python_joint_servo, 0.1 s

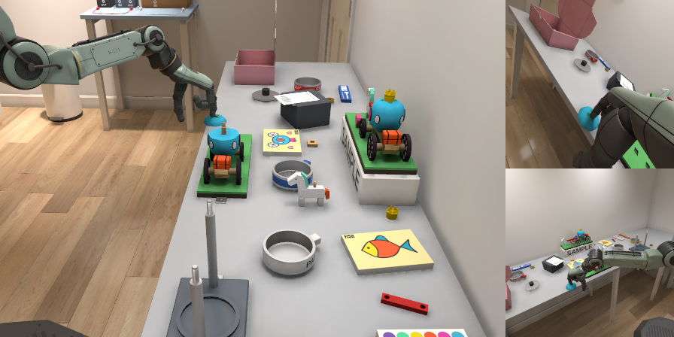R joints -15 20 72 -20 -61 33, 705 125 34, 0 -1 -100, 97 -23 0, 50, tips 19 9 148, 19 104 150, 8 52 90, -13 49 80. Torso joints 718. Base. Camera 90 -982 558, 52 70 -49, 81 -59 0
arm.servo_j([-0.265, 0.354, 1.265, -0.342, -1.059, 0.578])
arm.gripper.move(0.050)
arm.move_thumb(0.019, 0.009, 0.148)
arm.move_index(0.019, 0.104, 0.150)
arm.move_middle(0.008, 0.052, 0.090)
arm.move_ring(-0.013, 0.049, 0.080)
torso.move(0.718)
base.move(0.000, 0.000, 0.000)

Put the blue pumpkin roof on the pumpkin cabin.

arm.servo_j([-0.269, 0.357, 1.284, -0.350, -1.086, 0.592])
arm.move_thumb(0.019, 0.008, 0.148)
arm.move_index(0.020, 0.103, 0.150)
